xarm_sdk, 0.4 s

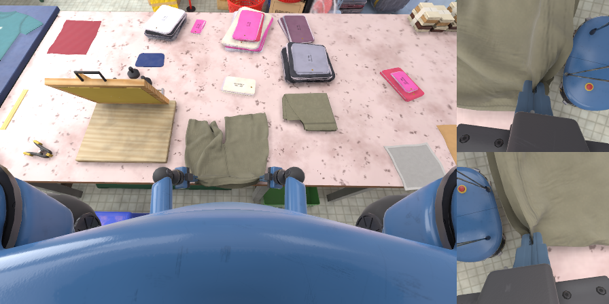R 351 -174 66, 21 40 -89, 98 -8 19, 3. L 350 172 67, 21 -40 -89, -98 -9 -19, 4. Base. Head 0 66. Camera 90 0 984, 41 0 -91, 0 -100 0
right.set_servo_cartesian([350.8, -174.4, 65.9, 167.9, -23.8, 90.2])
right.set_gripper_position(31)
left.set_servo_cartesian([349.6, 171.9, 66.6, -168.1, -23.9, -89.9])
left.set_gripper_position(38)
base.move(0.0, 0.0, 0.0)
head.move(0.1, 66.0)

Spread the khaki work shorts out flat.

right.set_servo_cartesian([349.1, -174.4, 67.9, 168.0, -23.8, 90.2])
right.set_gripper_position(14)
left.set_servo_cartesian([347.9, 172.0, 67.5, -168.1, -23.9, -89.9])
left.set_gripper_position(50)
base.move(0.1, 0.0, 0.0)
